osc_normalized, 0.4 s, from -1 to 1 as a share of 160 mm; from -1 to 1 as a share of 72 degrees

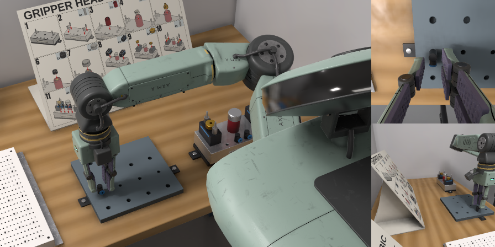R 596 205 57, 0 0 -100, -1 -100 0, 23. Base. Camera -271 483 1070, 64 -36 -68, -47 -88 3

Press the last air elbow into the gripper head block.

[0.002, 0.001, -0.106, 0.000, 0.000, 0.000, 0.61, 0.000, 0.000, 0.000]
